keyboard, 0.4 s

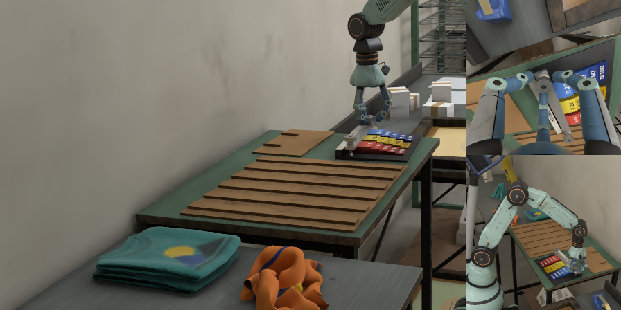R 339 503 2080, 1 100 0, 31 0 -95, 36, tips 0 -26 146, 22 12 146, -22 13 147. Base. Camera 559, -2 27 96, 100 7 0

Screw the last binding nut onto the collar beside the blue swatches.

> q4 x2 thumb 0 2 0 index -2 -1 0 middle 2 0 0
